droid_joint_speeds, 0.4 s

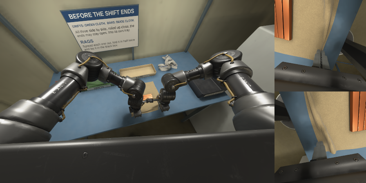R joints 79 26 -117 117 -65 -23 78, 380 -188 13, 1 0 -100, 98 19 1, 0. L joints 80 -7 -117 103 -66 -16 120, 349 -8 13, 0 0 -100, -98 -19 0, 2. Torso joints 838. Base. Head -3 57. Camera 119 -3 670, 54 -3 -84, -5 -100 0

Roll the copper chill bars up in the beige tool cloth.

[0.00, 0.00, 0.00, -0.01, 0.00, 0.00, 0.00, 1.00, 0.00, 0.01, 0.00, 0.00, 0.00, 0.00, -0.01, 0.95, 0.000, 0.000, 0.000, 0.000, 0.00, 0.00]
